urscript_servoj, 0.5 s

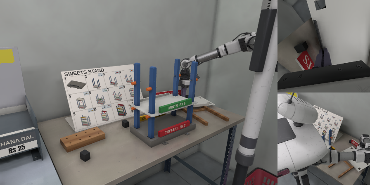R joints 30 92 -114 88 -87 66 142, 779 103 37, 0 0 -100, -100 -9 0, 3. Torso joints 666. Base. Camera -376 635 457, 93 -18 -31, -19 -98 1
servoj([0.5250, 1.6056, -1.9911, 1.5310, -1.5156, 1.1525, 2.4702])
rq_move(247)
set_torso([0.666])
set_base([0.000, 0.000, 0.0000])

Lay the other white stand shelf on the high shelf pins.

servoj([0.5814, 1.7131, -1.9202, 1.6833, -1.4649, 1.2072, 2.4409])
rq_move(255)
set_base([0.000, 0.000, 0.0001])
